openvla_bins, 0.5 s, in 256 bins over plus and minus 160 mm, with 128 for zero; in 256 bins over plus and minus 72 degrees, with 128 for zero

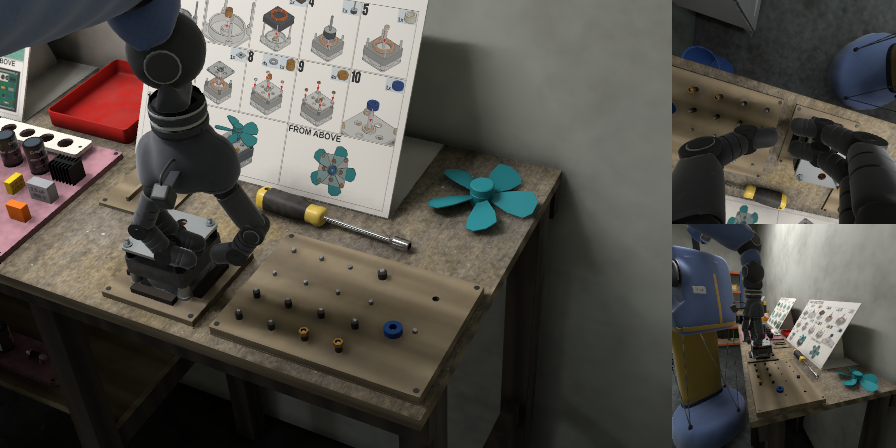R -147 39 1084, 7 79 61, -97 -10 24, 12, tips 0 -18 159, 15 16 160, -15 17 161. Camera 766, -7 -78 -62

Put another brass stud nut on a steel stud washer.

184 152 113 124 87 96 20 128 128 128 128 128 128 128 128 128
